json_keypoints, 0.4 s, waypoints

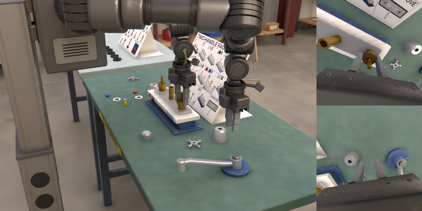R 514 -269 952, 0 0 -100, 1 -100 0, 29. L 433 -41 966, 0 0 -100, 24 -97 0, 37. Base. Camera -69 -1150 1505, 31 85 -42, 94 -35 -2
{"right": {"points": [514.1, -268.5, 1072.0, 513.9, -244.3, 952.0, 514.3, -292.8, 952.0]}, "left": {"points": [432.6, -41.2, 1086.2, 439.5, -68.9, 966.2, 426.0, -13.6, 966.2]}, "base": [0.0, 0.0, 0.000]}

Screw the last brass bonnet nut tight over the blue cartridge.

{"right": {"points": [514.4, -269.0, 1072.1, 514.2, -244.7, 952.1, 514.6, -293.2, 952.1]}, "left": {"points": [432.9, -41.2, 1085.0, 426.1, -48.9, 965.0, 439.8, -33.8, 965.0]}, "base": [-0.1, 0.0, 0.000]}
